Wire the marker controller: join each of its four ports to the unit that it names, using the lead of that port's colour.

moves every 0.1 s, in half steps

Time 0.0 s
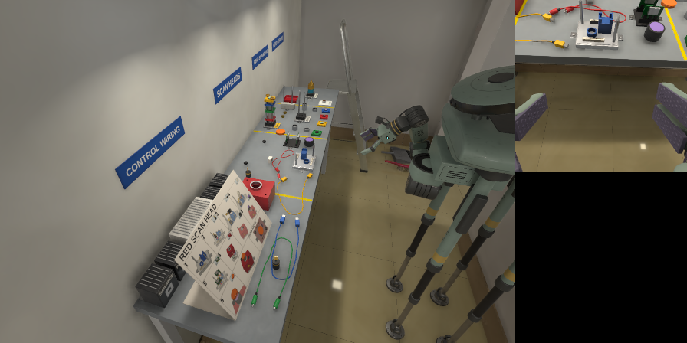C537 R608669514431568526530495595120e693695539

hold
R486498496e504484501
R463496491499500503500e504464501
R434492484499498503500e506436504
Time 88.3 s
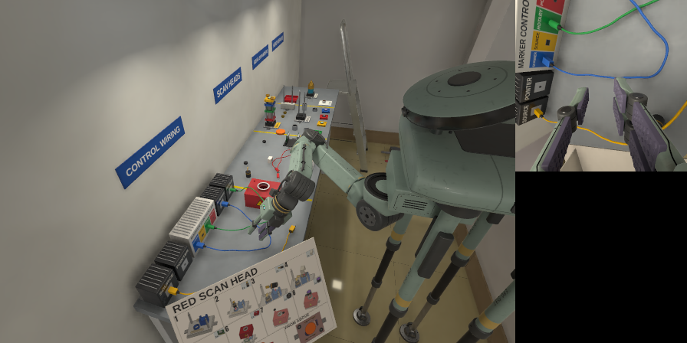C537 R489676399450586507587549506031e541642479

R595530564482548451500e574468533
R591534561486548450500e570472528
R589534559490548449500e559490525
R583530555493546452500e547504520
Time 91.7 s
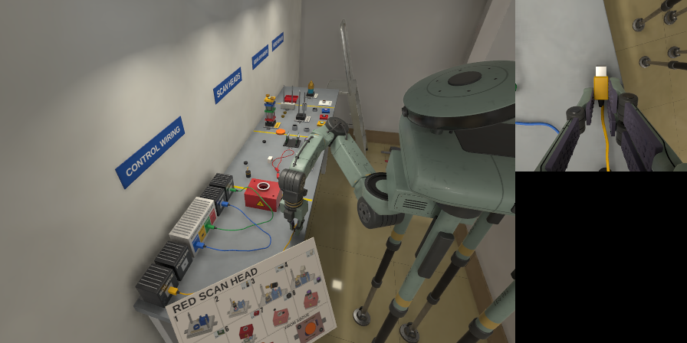C537 R523693415510599508581497442015e565633487

R573470434500556481500e476464478
R576478429501560479500e463482476
R568486425503558478500e446498478
R553488426504550480500e433510476
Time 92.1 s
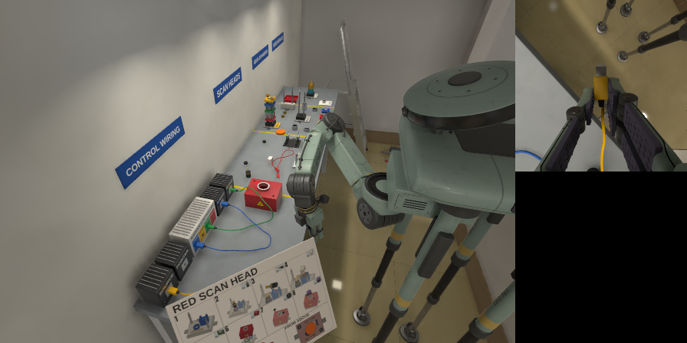C537 R538688400525597502550489414015e558627482

R540492428505544482500e424520472
R531494433506540485500e425526470
R523496442504532488500e434526471
R517496456503524491500e450522476
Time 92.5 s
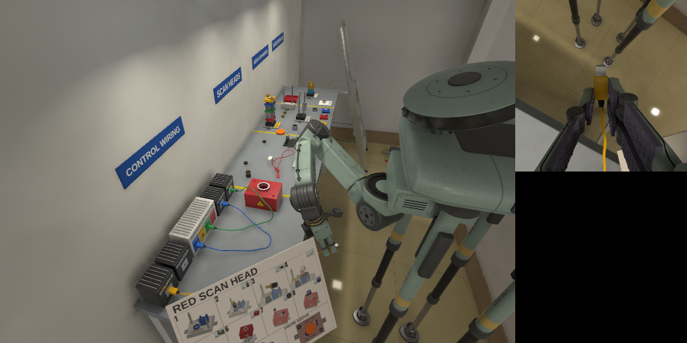C537 R545686387535594498525489404015e542631476

R509498476503514495500e470514487
hold
hold
R500500500
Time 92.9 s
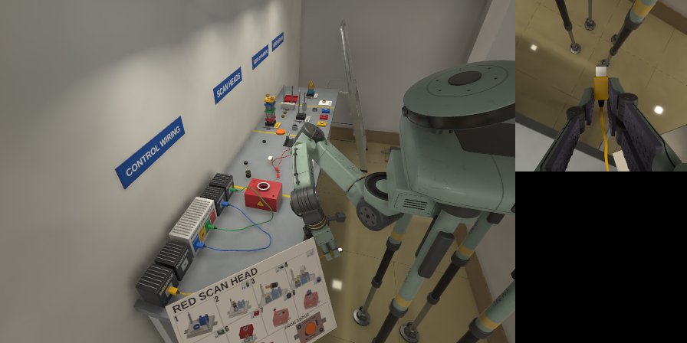C537 R547686383537593497516490402015e538633474

R498496501
R494476502498496501500
R489450506496490501500
R482420508493484504500
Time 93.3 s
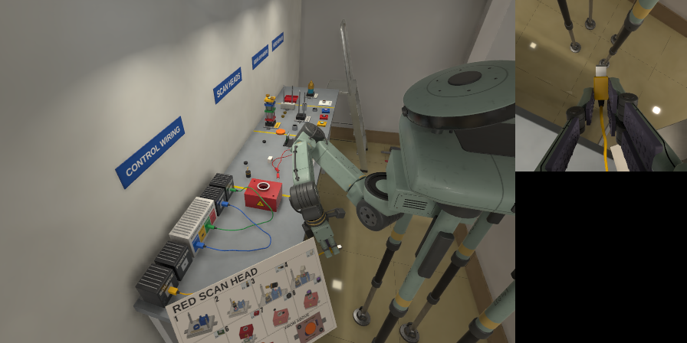C537 R545681384537593496519489403015e539633474

R474398511492478507500
R465388514492468513500e493480485
R456390514490460520500e487480479
R450404514488452529500e478490478
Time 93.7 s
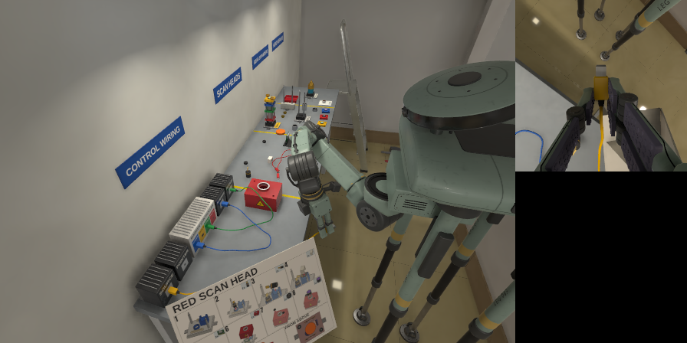C537 R538658386528596496541485410015e538629472

R446420514490444535500e474494477
R445440512494442540500e498478486
R444450510497442541500e522462497
R444454510501442542500e530462503
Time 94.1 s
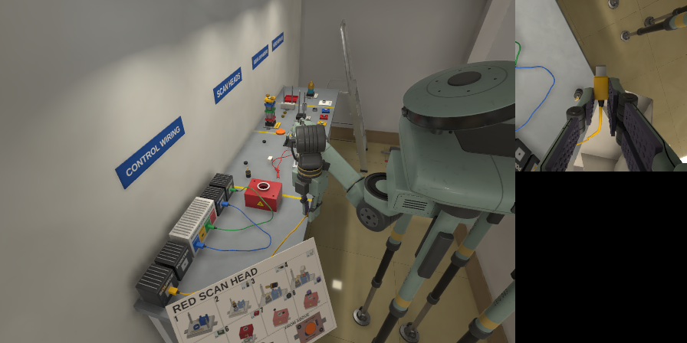C537 R527643389502600497577497436015e537625469

R445454512505444542500e538462507
R442460510510444543500e535470505
R442468510515444539500e530480507
R435480509521442537500e515494506
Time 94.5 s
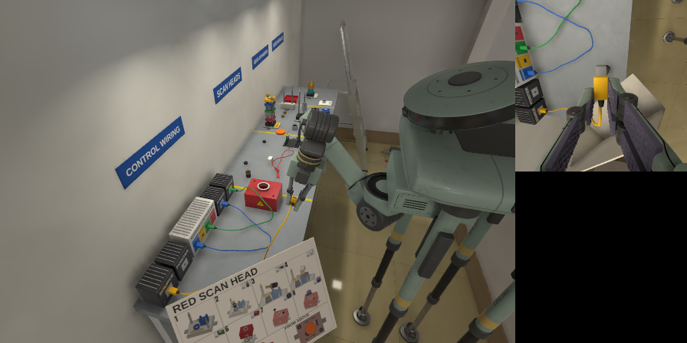C537 R516636391476597498592522468015e544619470

R433494507524446534500e513498508
R427510507527444531500e503512510
R425522508533444529500e488526508
R422532505536446526500
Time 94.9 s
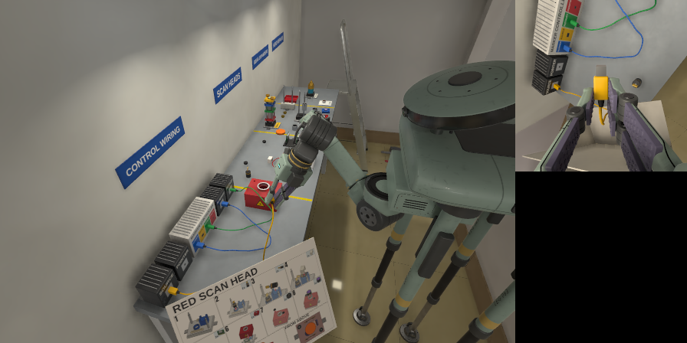C537 R501635393454589501588545513015e544621472

R419538503540448525500
R419542503544450524500
R422542505544452524500e490528508
R420550507547454522500e497524509
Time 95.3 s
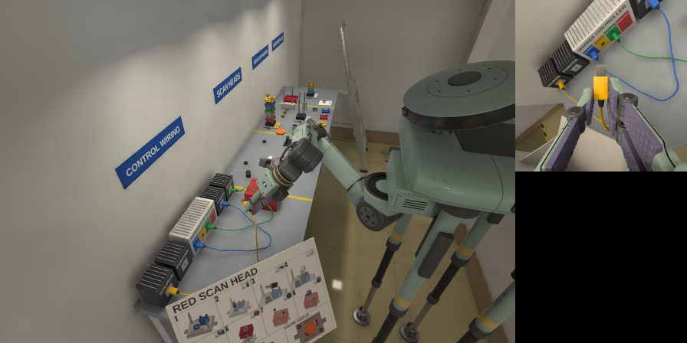C537 R482644394436576507563547562015e539628473

R419560510551458519500e497522509
R423580515550464517500e490534508
R428596519547470514500e488542508
R442606523539480510500
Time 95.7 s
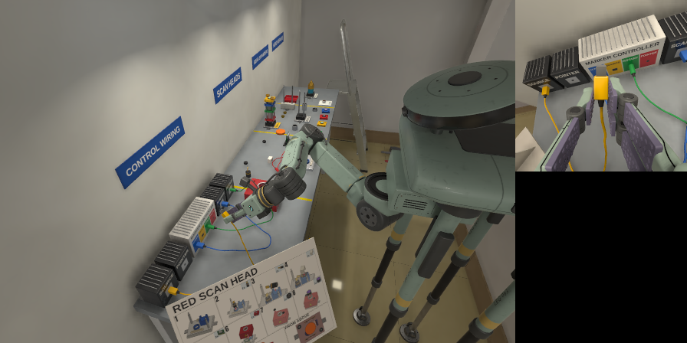C537 R465660397424564514537525589015e538634474

R453614524534488508500
R461610523529494505500
R467602521524496503500
R477582518518496503500
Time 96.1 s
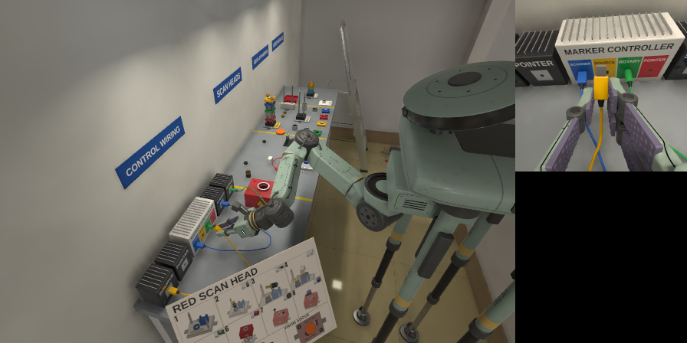C537 R456682402420556523531505595016e534640473

R485556511511498503500
R494530506506500500500
hold
hold
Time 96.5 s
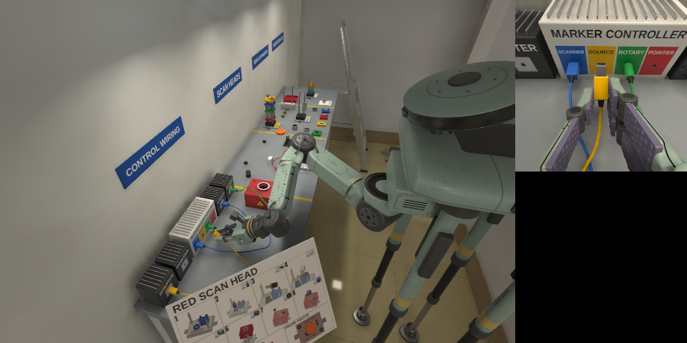C537 R454690404420554526530500595016e532643473

hold
R498502501496500489500
R496504501492500475500
R494506502487500460500
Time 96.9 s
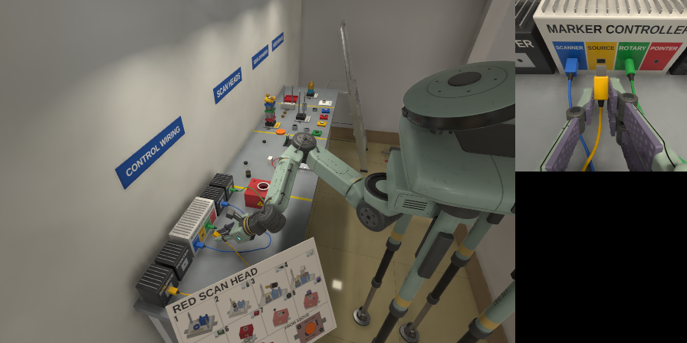C537 R453690404427564523530500595016e533642473

R492506502484500451500
R489506504481500443500
R484506503481500441500
R482506504481500443500e465506469
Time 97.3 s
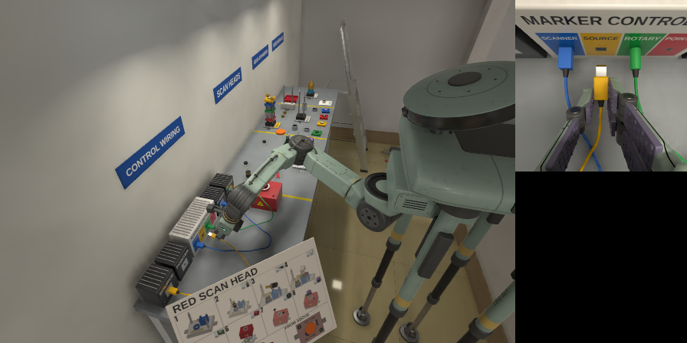C537 R450691405460591513530500595015e529644470

R480504504483500449500e461506464
R481502506487500460500e463508466
R481502506492500475500e475508475
R483502506497500490500e484504484
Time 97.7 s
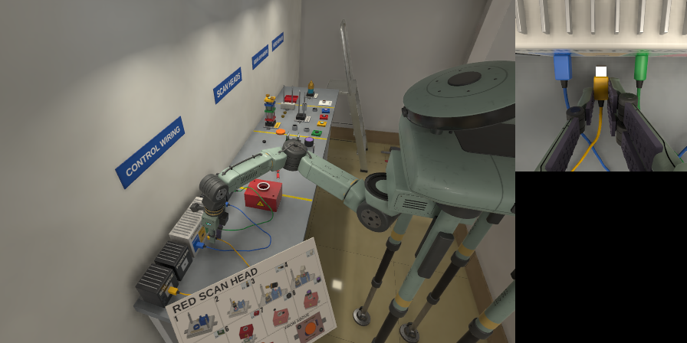C537 R446692407485599504530500595015e522645464

R483500506e491502490
R483500506e494502494
R483500506e496500495
R483500506501500502500
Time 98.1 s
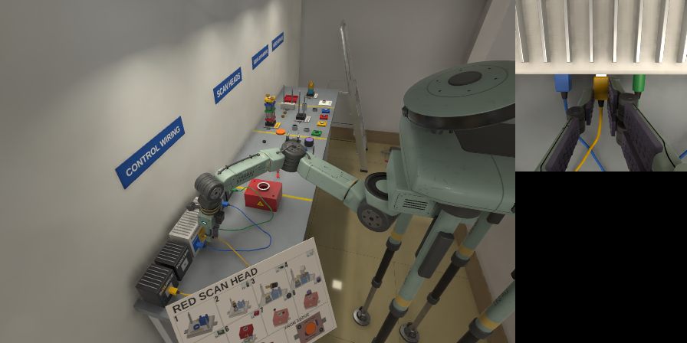C537 R443692408485599505530500595016e521645462

R477502506501500504500
R475504506502500506500
R473504507
R477504506
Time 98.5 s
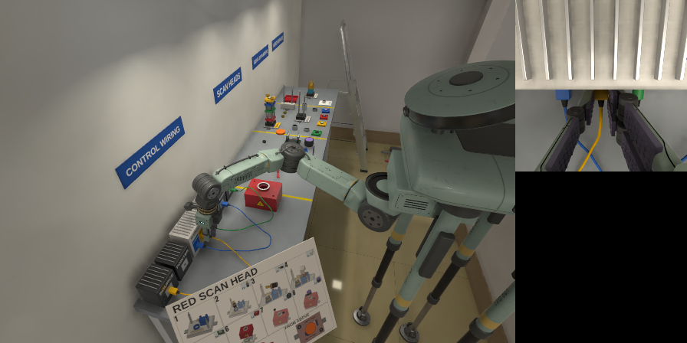C537 R441692408485599506530499595015e520646461

hold
R478504505500500506500
R480504504
R490502501499500503500
R501500497498500501500
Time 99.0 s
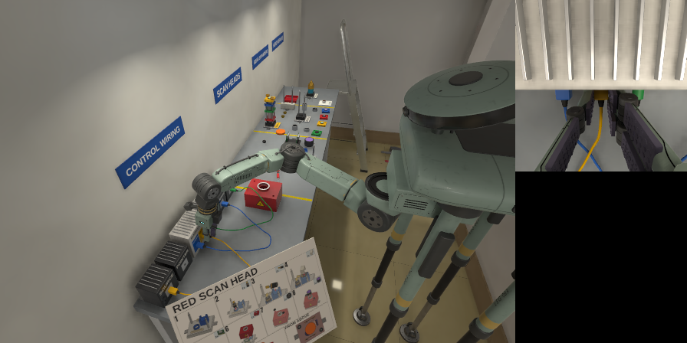C537 R441692408485599505530500595015e520646461

R503500497497500499500
hold
hold
R501502497499500498512
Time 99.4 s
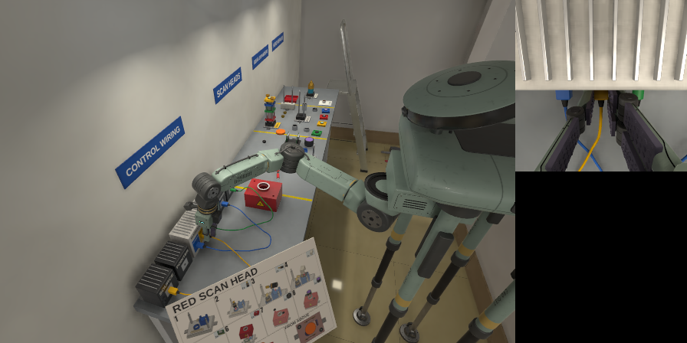C537 R441692408485599505531500595015e520646461

hold
hold
hold
hold
hold
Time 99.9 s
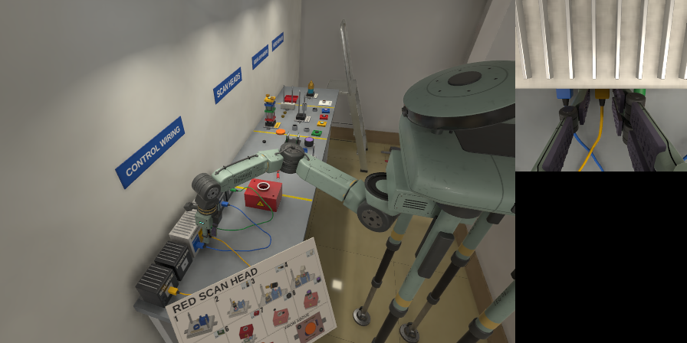C537 R441692408486599505530500595028e520646461

R510478499501500502500
R521456499500500506500e516472511
R539444517502508520500e547462539
R552444538506516536500
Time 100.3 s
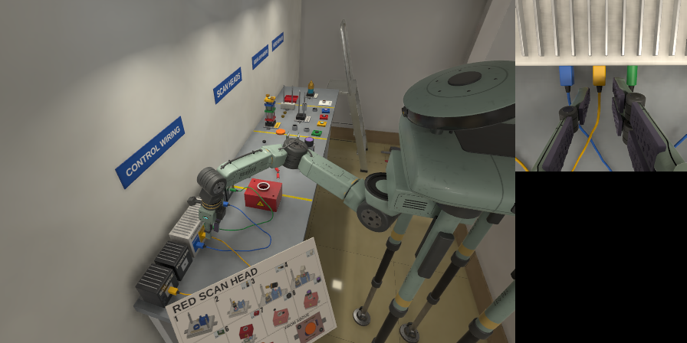C537 R446685409479598506533501595028e524641465

R559450557506522551500
R559458563504524556500
R562464566500522559500
R565464569498522559500
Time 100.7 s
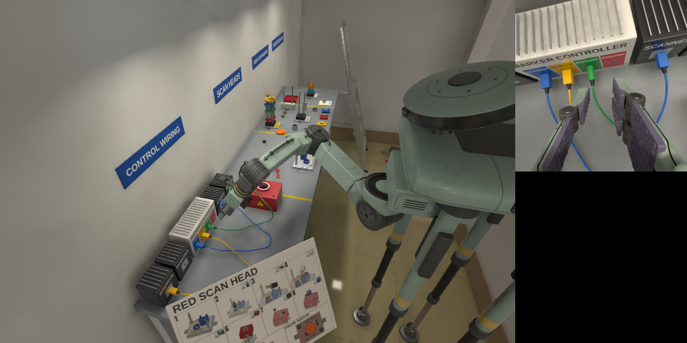C537 R459675422444581515545515588028e549639483

R566468579496524552500e633528559
R565476590493524542500
R561486598490524528500
R559494603486526515500
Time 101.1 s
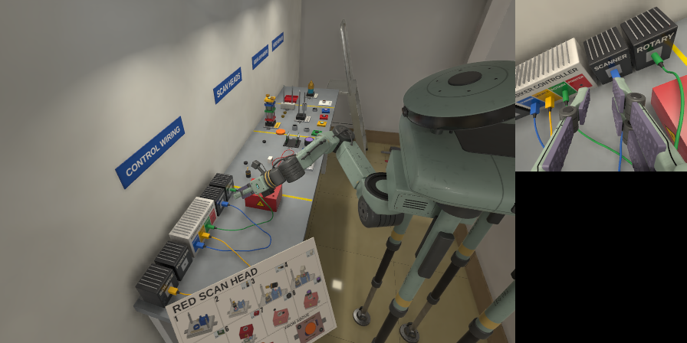C537 R473669441424560524552535578028e578648493

R555498602485526507500
R554500607487526504500e604538502
R554502607489524504500e601536494
R554502607487526504500e593536488
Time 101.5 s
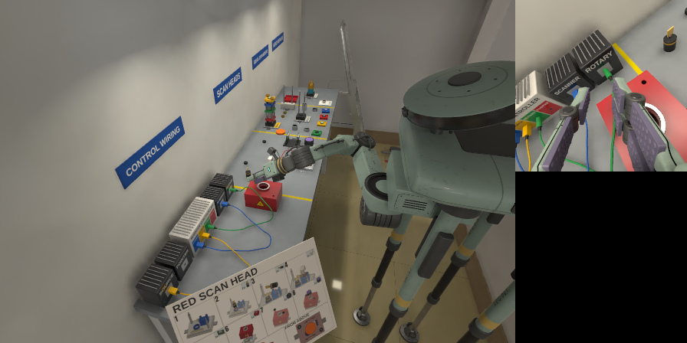C537 R485669464426559532563545563028e601658494

R553506605483526499500
R553514605476524491500
R550526593467522477500
R544534584459522465500
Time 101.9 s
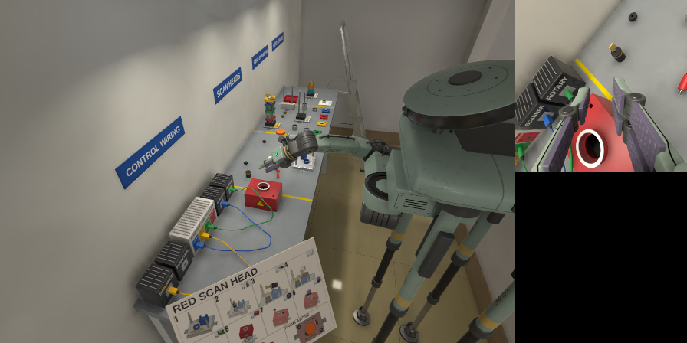C537 R496672486436570533576550542028e615663491

R536536566458518457500
R533536555457516453500e459458509
R531536551459516450500e451458510
R529536549461516452500e438464510
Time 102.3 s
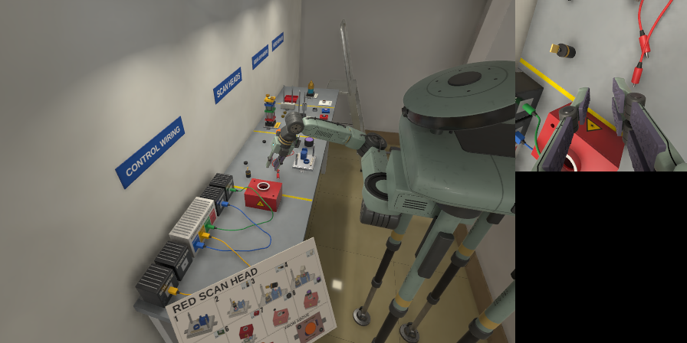C537 R504680499467594512594530518028e608656493

R528534548465516452500e439462507
R527532544471516457500e444448502
R518530530482512470500e463452497
R510530518490506482500e480466496
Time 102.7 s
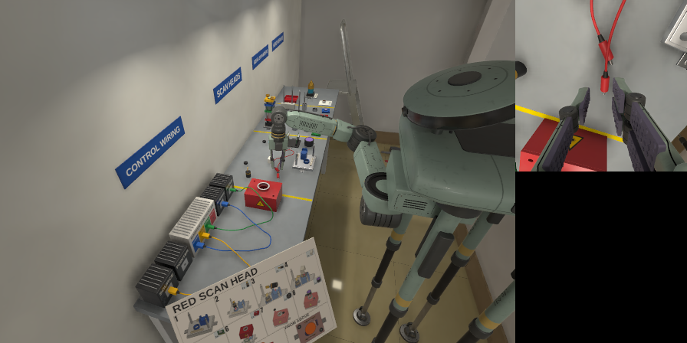C537 R509686507495600493600505504028e597647494

R504520507e495482497
hold
hold
hold
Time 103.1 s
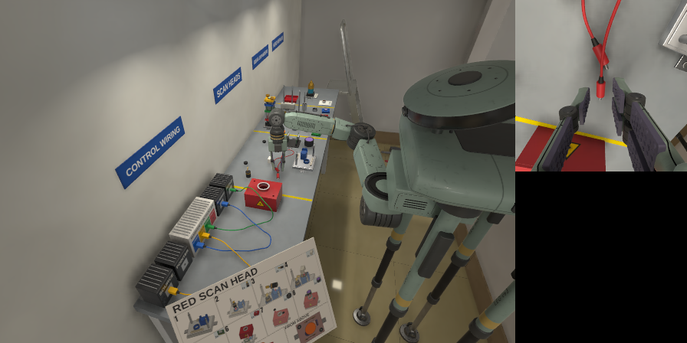C537 R510690508500600490600500503028e596645493

R499510498510502499500
R501522496521506499500
R500532494521506501500
R500538494517504501500
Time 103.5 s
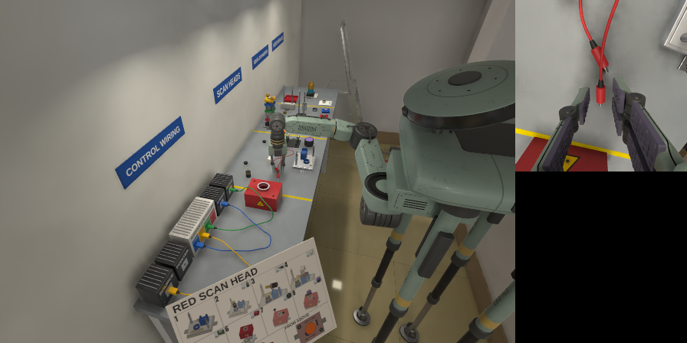C537 R510694507500600502600500500028e598645493

R499538498510502499500e506504500
R500530500
R500516500
hold
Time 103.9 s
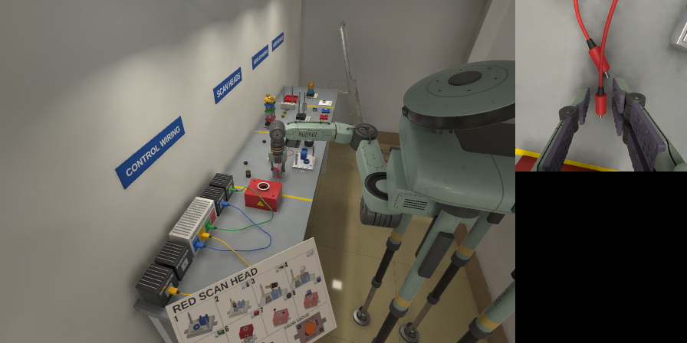C537 R510700507501600506600499499028e599646493

R500502500
R500502500501500502472
hold
hold
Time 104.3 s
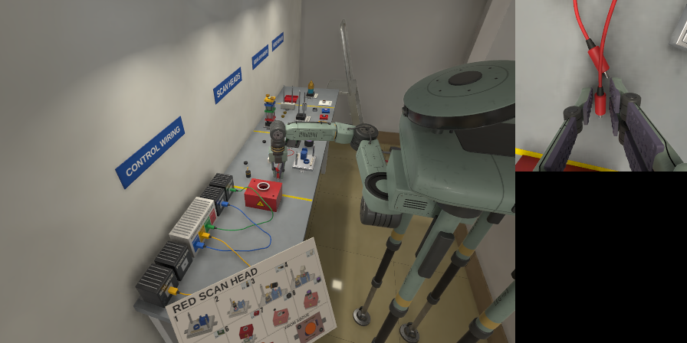C537 R510700507500600506600500499016e599646493

hold
hold
hold
hold
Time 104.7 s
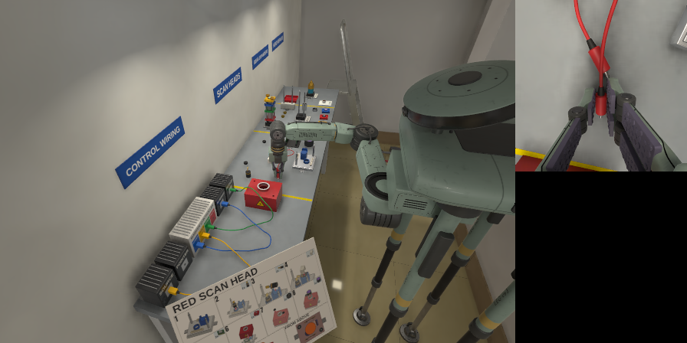C537 R510700507500600506600500499012e599646493

hold
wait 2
R500500500500500500510
R500500500500500500506
hold
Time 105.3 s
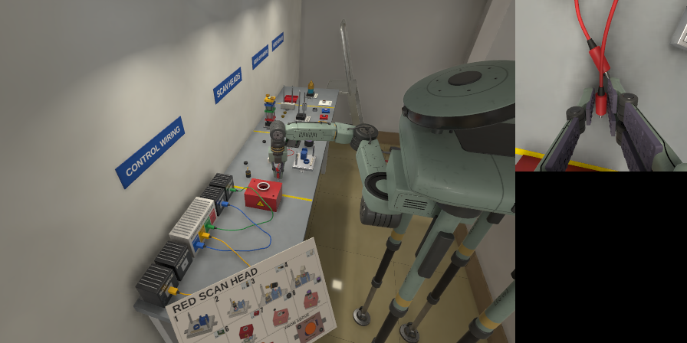C537 R510700507500600506600500499018e599646493

hold
hold
R501500502504500499500
R499500504
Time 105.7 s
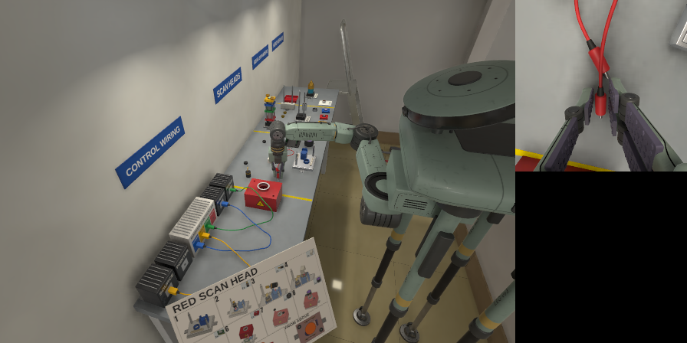C537 R510700507500600507600500499018e599646493

R499500503504500501500
hold
R500502500500500500500
hold
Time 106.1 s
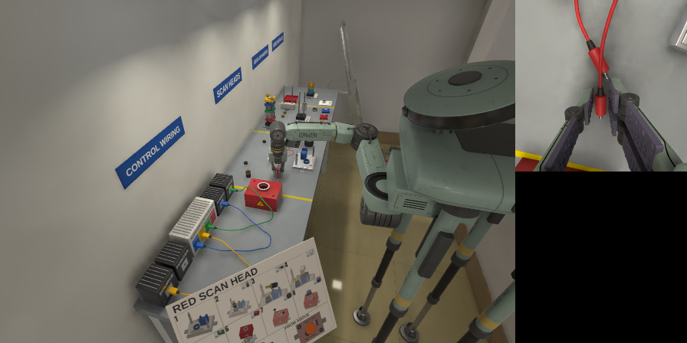C537 R510700507500600508600500499018e599646493

R500502500500500500482
hold
hold
hold
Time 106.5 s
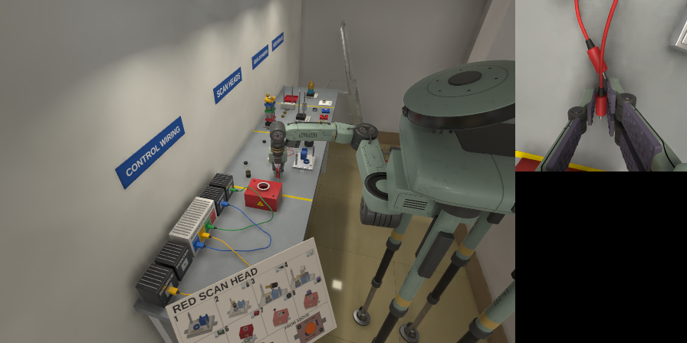C537 R510700507500600509600500499013e599646493

hold
hold
hold
hold
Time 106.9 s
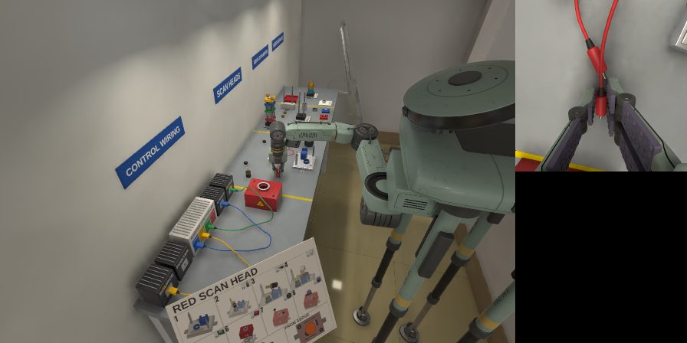C537 R510700507500600509600500499012e599646493

R500478500
R500450500
R501420502506500504500e505458490
R501400504509498510500e514448485
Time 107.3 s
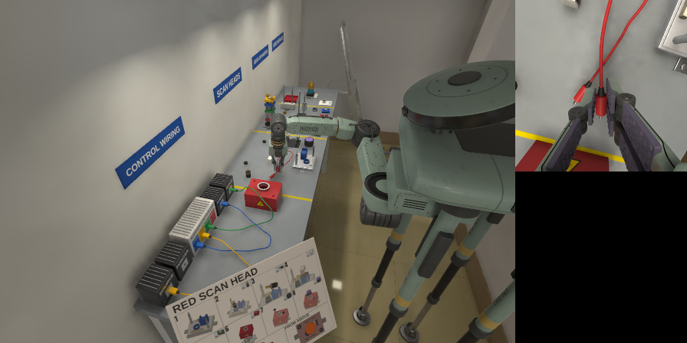C537 R510691507499599510600501499012e599642492

R502384508518498517500e527446481
R503382510525498524500e541454478
R504382511530498526500e547458476
R506382511530498526500e547466476
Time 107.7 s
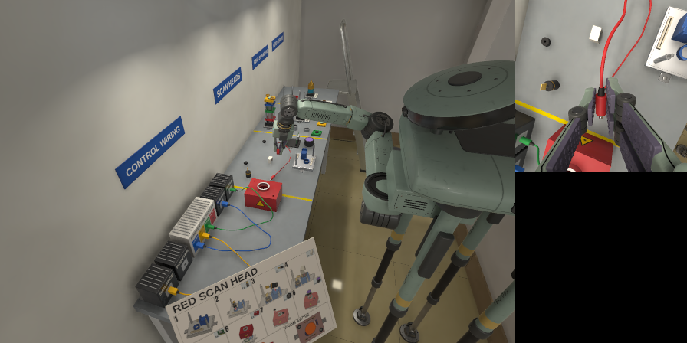C537 R510665509483595526599517502012e607631487

R506380506530498528500e546466474
R508384499528500527500e535488484
R513382487525500525500e527500491
R518386477520500523500e523494488
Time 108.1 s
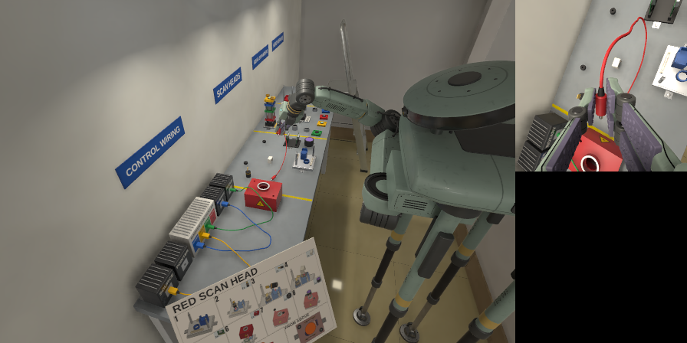C537 R513636508463581547593537509012e615627484

R522392465515500520500e525480481
R525396454511502520500e513486489
R526400445508502516500e499492498
R529402442506500517500e496488495
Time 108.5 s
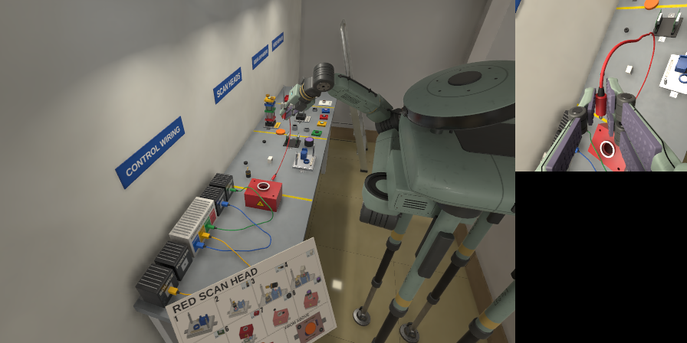C537 R518616499454572552587547511012e618624481

R527408443503500516500e484490501
R526418450502502514500e469494508
R517440463503502510500e466498511
R511460475502500506500e478496505
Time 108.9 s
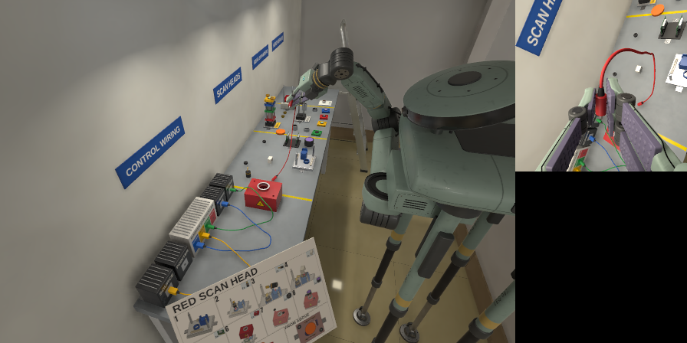C537 R523599489447565555582556512012e614623482

R504480488
hold
R500502500
hold
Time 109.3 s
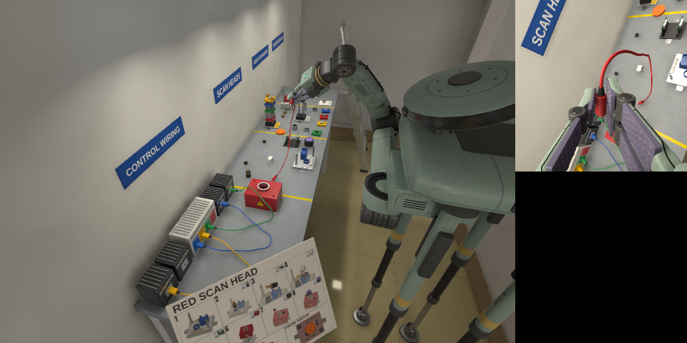C537 R524597487447565555581557513012e613622482

hold
hold
hold
hold
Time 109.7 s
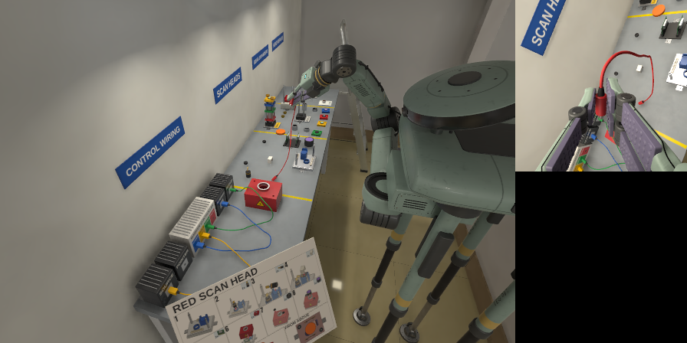C537 R524597487447565555581557513012e613622482

hold
hold
hold
R503496497489504506500
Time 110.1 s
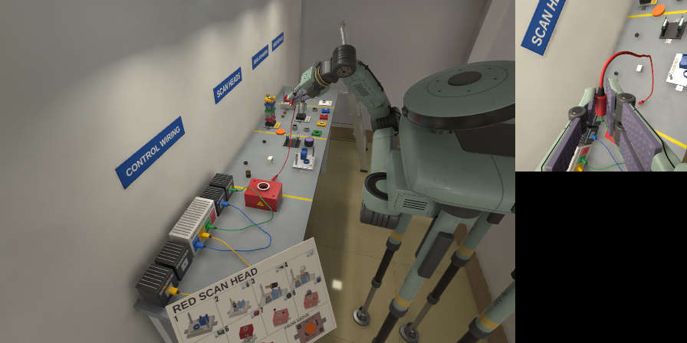C537 R524597487447565555581557513012e613622482

R506492492477506512500
R509486489464508518500e498502501
R512482486452512520500e507496496
R514480485446514520500e505496496
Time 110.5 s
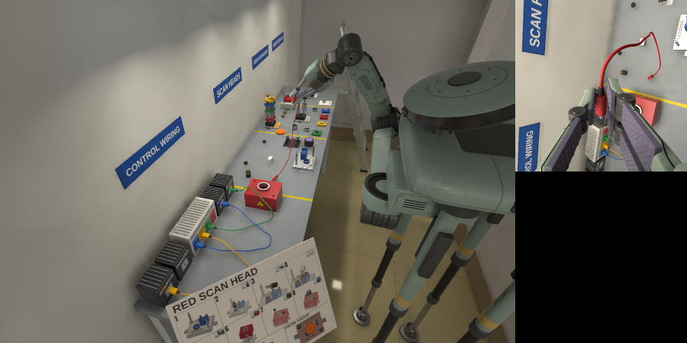C537 R526593484441571538573567487012e613622482

R513480483444514521500e499504503
R513480483441516519500e506502500
R515480482439518518500e511500496
R517478480440516516500e508504499
